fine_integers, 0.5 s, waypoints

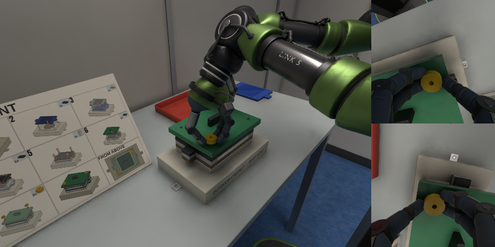R 420 -111 158, -6 0 -100, -100 6 6, 22, tips 0 -20 145, 12 19 146, -12 19 146. L 374 85 158, -4 -4 -100, 70 71 -5, 21, tips 0 19 145, 12 -19 146, -12 -19 146. Base. Camera 223 491 467, 40 -75 -53, -89 -45 -4
41974,-11103,15779,21223,-22582,-687,2173,0,-1996,14491,1152,1868,14622,-1151,1905,14628,37390,8507,15841,-11839,-28891,770,2067,0,1890,14477,1152,-1861,14636,-1152,-1914,14648,0,0,0

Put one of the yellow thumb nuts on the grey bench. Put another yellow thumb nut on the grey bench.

42046,-11160,16225,23150,-20651,-590,673,0,-1065,14165,1151,1178,14430,-1151,1192,14391,37402,8478,16327,-9247,-29857,805,586,0,984,14186,1152,-990,14353,-1152,-950,14362,-7,19,3
